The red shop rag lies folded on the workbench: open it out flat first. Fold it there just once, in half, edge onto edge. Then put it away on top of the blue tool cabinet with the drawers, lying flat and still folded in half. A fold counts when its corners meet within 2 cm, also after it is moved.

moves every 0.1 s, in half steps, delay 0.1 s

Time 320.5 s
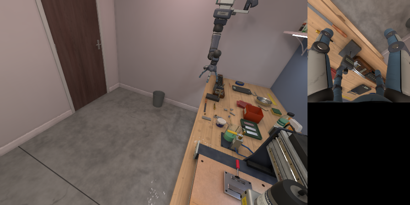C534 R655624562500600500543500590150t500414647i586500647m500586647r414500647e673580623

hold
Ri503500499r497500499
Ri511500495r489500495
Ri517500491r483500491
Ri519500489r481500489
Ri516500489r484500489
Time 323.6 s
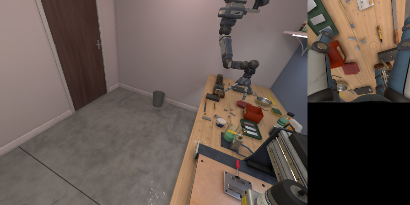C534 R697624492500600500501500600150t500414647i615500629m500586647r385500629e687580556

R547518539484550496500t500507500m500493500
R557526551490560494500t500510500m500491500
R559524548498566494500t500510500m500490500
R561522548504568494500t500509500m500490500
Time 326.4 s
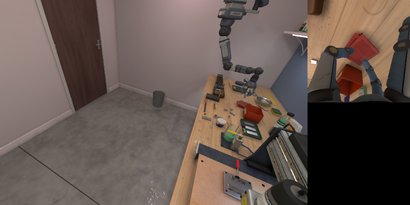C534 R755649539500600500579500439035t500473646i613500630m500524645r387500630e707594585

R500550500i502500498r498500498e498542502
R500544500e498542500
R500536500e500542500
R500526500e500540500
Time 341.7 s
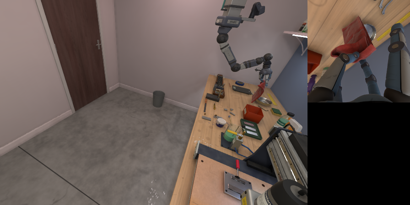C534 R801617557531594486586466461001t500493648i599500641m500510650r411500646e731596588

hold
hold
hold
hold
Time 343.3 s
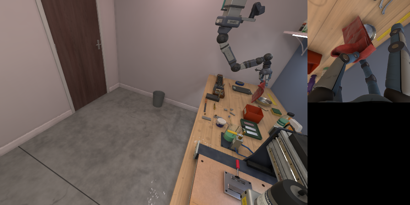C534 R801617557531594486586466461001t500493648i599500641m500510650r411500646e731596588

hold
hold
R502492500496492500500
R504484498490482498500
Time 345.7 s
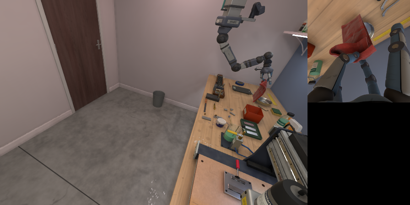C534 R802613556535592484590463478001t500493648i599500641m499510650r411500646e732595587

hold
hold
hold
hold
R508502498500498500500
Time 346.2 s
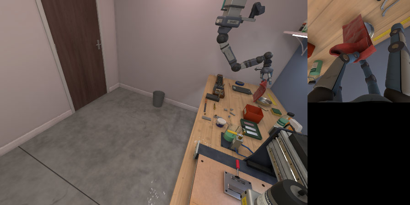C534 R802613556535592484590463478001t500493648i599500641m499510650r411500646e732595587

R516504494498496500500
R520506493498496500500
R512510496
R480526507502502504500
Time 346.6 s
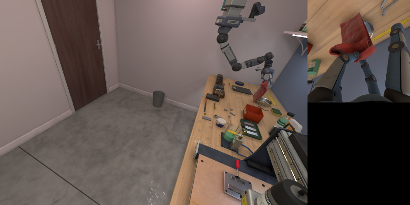C534 R805613555535592485591463481001t500493648i599500641m499510650r411500646e733594587

R448544519506506508500
R433554524506508506500
R433556524506508504500
R435560524506506508500
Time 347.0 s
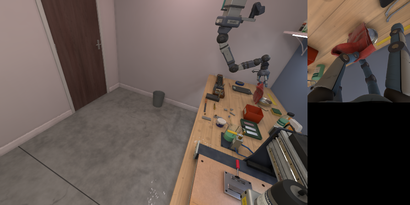C534 R796622558531594486591467476001t500493648i599500641m499510650r411500646e726600590

R441564522506504512500
R445566521506502514500
R446566519508502516500
R446568519510502518500
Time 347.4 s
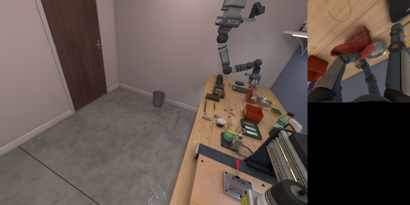C534 R782636564523597489593475472001t500493648i599500641m499510650r411500646e715608594

R445568521510502518500
R445568521508502516500
R445566521506504514500
R446564519506504512500
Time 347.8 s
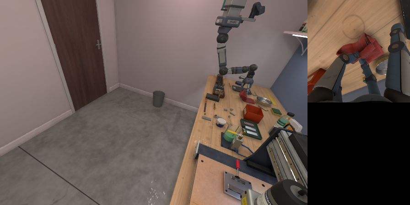C534 R770651568510599496595489469001t500493648i599500641m499510650r411500646e707612598

R450560519506502510500
R462548515504500508500
R474534511502500506500
R486516504502502504500
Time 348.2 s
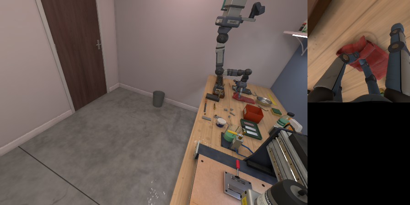C534 R759664572502600499594498467001t500493649i599500641m499510650r411500646e699615601

hold
R502500500
hold
hold
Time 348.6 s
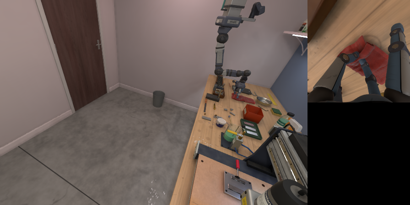C534 R757666573500600500594500466001t500493649i599500641m499510650r411500646e697615602

Rm501479488r499500499
Rt500506495i504500497m501487491r493500496
Rt500493498i507500495m501503496r486500492
Rt500482499i514500489m501514497r481500489
Rt500483499i513500490m501516498r483500489
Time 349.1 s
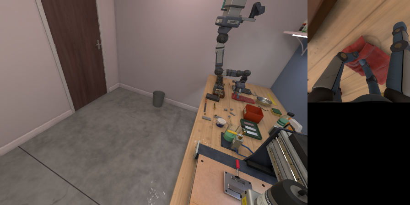C534 R757666573500600500594500466006t500489647i603500638m500511647r401500640e698615602

Rr488500491
Rt500497500m500506500
Rr497500497
hold
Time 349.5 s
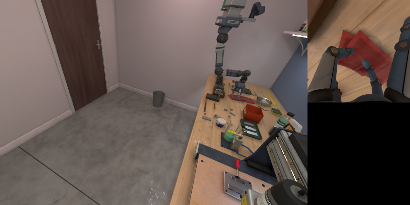C534 R757666573500600500594500466034t500475647i615500629m500525646r386500630e698615602

Rr499500499
Rr497500497
hold
R500496500
R500484500
R500476500
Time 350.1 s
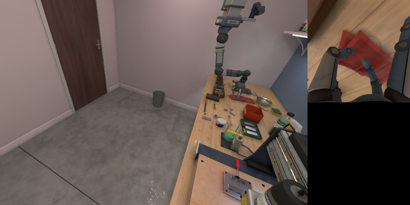C534 R757666573500600500594500466034t500475647i615500629m500525646r387500631e698615602

R500482500
hold
hold
hold
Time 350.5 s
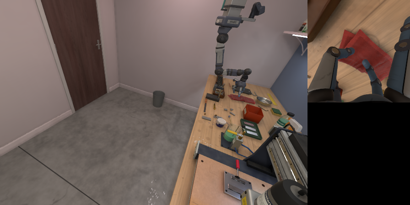C534 R757663573500600500594500466034t500475647i615500629m500525646r387500631e698615601

R493506470500492500500
R487514444500486500500
R486518440500488500500
R489522454500490500500
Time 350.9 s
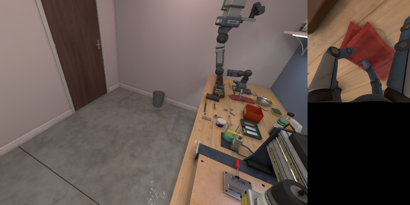C534 R755665565500600500596500473034t500475647i615500629m500525646r387500631e699614599

R495528472498492500500
R496532488
R498534498
R500530500
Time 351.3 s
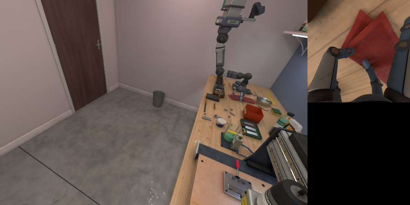C534 R754671560500600500597500477034t500475647i615500629m500525646r388500631e699614597

R500516502
hold
R498502500
hold
R498502504500502500500m500501501
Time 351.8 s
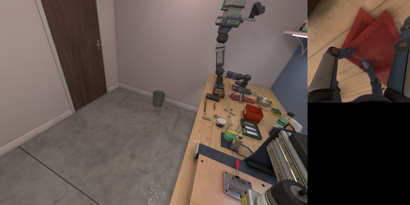C534 R754674560500600500597500477034t500475647i615500629m500525646r387500631e698614597

R494502516500514500500
R489500528500524500500
R489486526502522500500
R494472516502514500500t500499500
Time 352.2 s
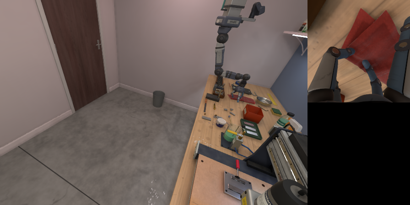C534 R752674563500600500594500466034t500476647i615500629m500525647r388500631e696615599

R498462506
R500460502m500499500
R500474500
hold
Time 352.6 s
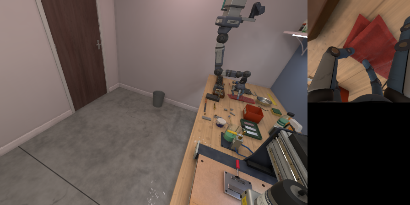C534 R752666565500600500592500462035t500475647i615500629m500525647r387500631e696615600

hold
hold
R509502524500502500500t500502500m500497500r498500498
R519506552500504500500t500501500m500497499
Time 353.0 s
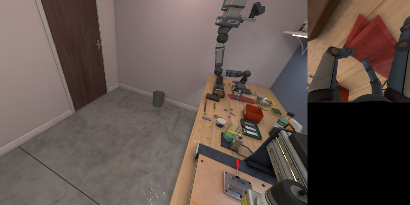C534 R752665565500600500592500462034t500475647i615500629m500525647r388500631e696615600

R526510571500506500500t500505498i499500501m500492497r499500499
R526510573500506500500t500502500i500500499m500499500r497500497
R522510567500504500500t500502499i499500500m500496499r498500498
R517514552500504500500t500499501i501500499m500502501r497500497
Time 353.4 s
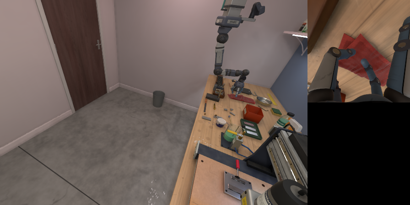C534 R758667580500600500591500458026t500478646i613500631m500520646r389500632e696616604

R511522530t500500501r496500496
R506528514i503500498r496500496
R502528504i503500497
R500524502i502500498
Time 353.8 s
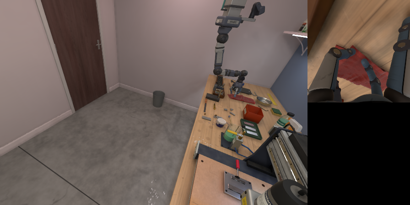C534 R760673586500600499590500456027t500478647i613500631m500521646r389500632e696616606

R500516500
hold
Rm501502502
Rm501503502
Rt500502500m501501502r496500497
Rt500505500m501498501
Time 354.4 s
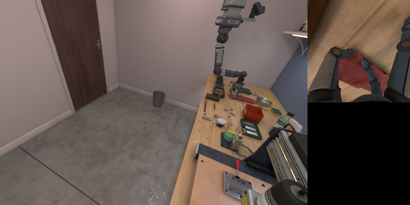C534 R760675586500600499590500457025t500478647i614500629m499520646r389500632e696616606

Rt500505500m501497501
Rt500505500m501496501
Rt500505500m501496501
Rt500505500m501496501
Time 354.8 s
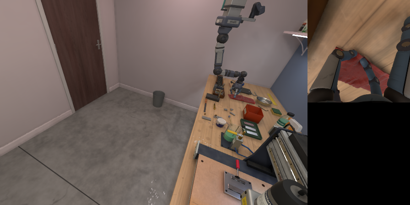C534 R760675586501600499590499457016t500484647i614500629m499516646r386500629e696616606

Rt500505500m501496500
Rt500505500m501495500
Rt500505500
Rt500505500m500501501
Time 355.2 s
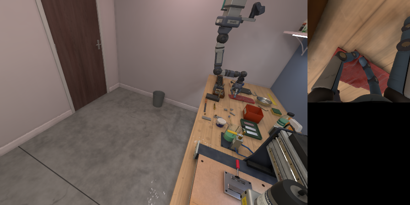C534 R760674586501600499590499457005t500490647i614500629m500512646r385500629e696616606

Rt500506499m500501500
Rt500502498m500498499
Rt500505497i498500502m500492497r502500502
R496506500t500508495i494500505m500487494r505500505
Rr506500505
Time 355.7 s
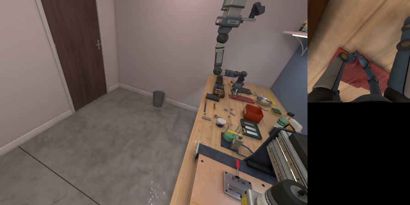C534 R760674586501600499590499457004t500493647i614500629m500512646r386500629e696616606

Ri494500505r507500505
Ri494500505r506500505
Ri493500505r507500505
Ri493500505r507500504
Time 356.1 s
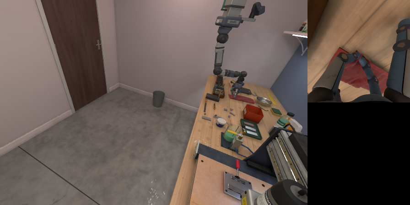C534 R760675586501600499590499457002t500493647i607500635m500512646r393500636e696616606

Rr506500504
Ri495500503r507500504
R496502500i497500502r507500504
R498488492i497500502r505500503
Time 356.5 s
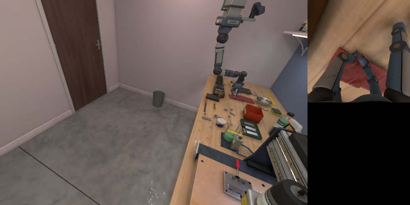C534 R760674586501600499590499457002t500493647i600500640m500512646r401500641e696616606

R504472482i498500501r504500502
R509462478i499500500
R509462480
R504478488i498500501m500488494r502500500
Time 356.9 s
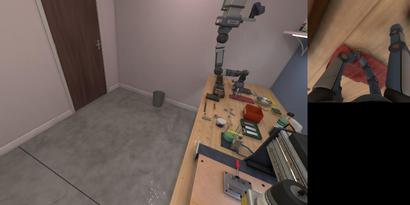C534 R761669583500600500590500457002t500493647i597500642m500511646r407500644e698615604

Ri496500502
Rr502500501
Ri497500501
Ri498500501
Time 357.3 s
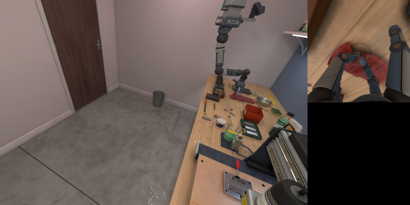C534 R761666582500600500590500457002t500493647i594500644m500511646r409500645e699615604

Rt500505497i505500497m500491496r494500497
Rt500500499i514500492m500495499r486500492
Rt500497500i519500487m500498500r477500485
Ri516500488m500499500
Ri510500492r489500491
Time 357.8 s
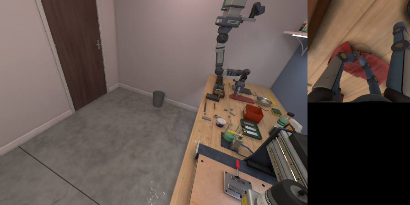C534 R761666582500600500590500457004t500490647i605500637m500510647r396500638e699615604

Rm501500500
hold
Rr496500496
Rm500499499r496500496
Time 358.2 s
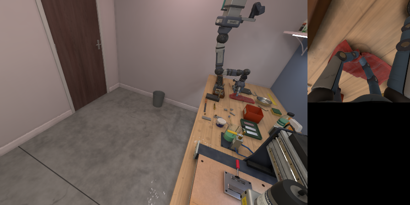C534 R761666582500600500590500457005t500489647i615500629m500511647r389500632e699615604

R500498500
R502492500t500501499
R504486500
R504482500
R504482500m500499500
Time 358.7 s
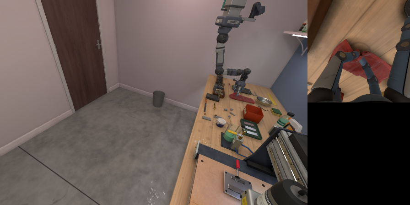C534 R762664582500600500590500457005t500490646i615500629m500510646r389500632e700615603

R502490500
hold
hold
Rt500503500m500496500r496500497
Rt500504500m500495500
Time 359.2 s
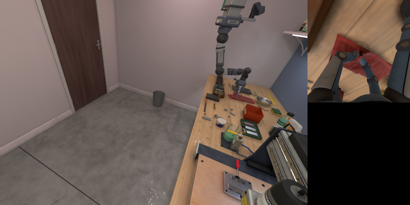C534 R762662582500600500590500457005t500490646i615500629m500510647r389500632e700614603

Rt500505500m500494500
Rt500506499m500493499
Rt500508499m500490501
Rt500507496i499500501m500491495r501500500
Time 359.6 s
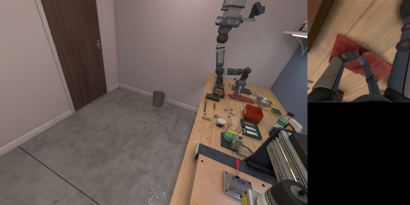C534 R762663582500600500590500457003t500490649i615500629m500509649r386500629e700614603

Rt500512494i496500503m500483490r504500503
Rt500514493i494500505m500478489r506500505
Ri494500505r506500505
Ri494500505r506500505
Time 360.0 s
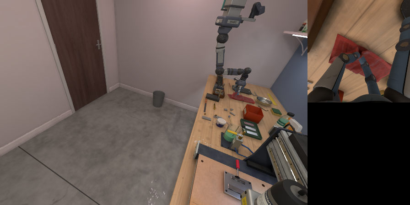C534 R762663582500600500590500457001t500494648i611500632m500510651r389500632e700614603

R504500488500516500500i494500505r507500505
R511502466500542500500i493500505r507500504
R515502450500560500500i494500504r507500504
R515504448500564500500r507500504
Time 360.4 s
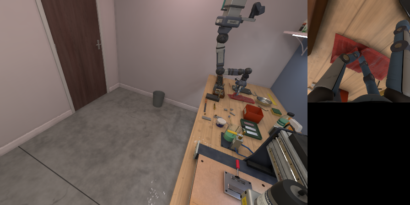C534 R763663578500600500583500443000t500492649i604500638m500508652r397500638e702614602

R515504448500566500500i496500502r507500504
R515504446500566500500i496500502r507500504
R513504444500564500500i496500502r506500503
R511504442500564498500i495500503r505500502
